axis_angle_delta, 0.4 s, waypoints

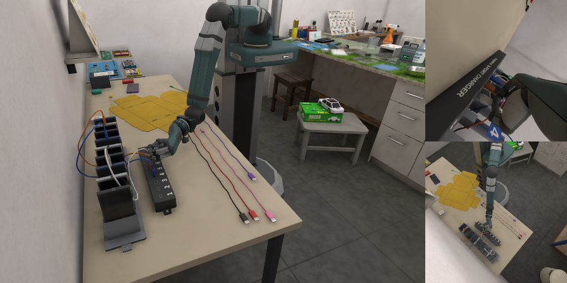R 451 -620 79, -5 -97 -22, 100 -5 0, 0, tips 17 39 107, 19 53 109, 7 45 62. Base. Camera 1192 -693 556, -79 33 -51, 38 92 0

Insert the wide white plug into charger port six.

position: 0.1 0.1 0.3; rotation: 0.42 -0.84 0.35 0.3; thumb: 0.6 2.9 -2.4; index: 0.7 -2.7 -2.6; middle: 0.0 0.0 0.0
